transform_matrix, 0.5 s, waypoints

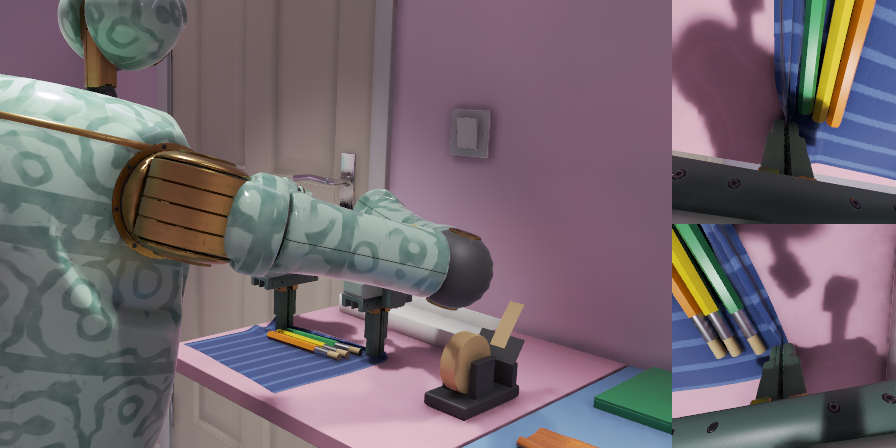R 526 -92 13, -1 0 -100, 100 0 -1, 2. L 489 92 13, 0 0 -100, -100 -1 0, 3. Base. Camera -295 -891 414, 66 73 -18, 74 -67 3
right matrix: 0.005 1.000 -0.011 0.526 1.000 -0.005 0.003 -0.092 0.003 -0.011 -1.000 0.013; gripper: 0.002
left matrix: 0.007 -1.000 -0.001 0.489 -1.000 -0.007 0.000 0.092 0.000 0.001 -1.000 0.013; gripper: 0.003
base: 0.000 0.000 0.000

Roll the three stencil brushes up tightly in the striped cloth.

right matrix: 0.005 1.000 -0.013 0.526 1.000 -0.005 0.002 -0.092 0.002 -0.013 -1.000 0.010; gripper: 0.000
left matrix: 0.007 -1.000 -0.007 0.500 -1.000 -0.007 0.007 0.093 -0.007 0.007 -1.000 0.009; gripper: 0.024
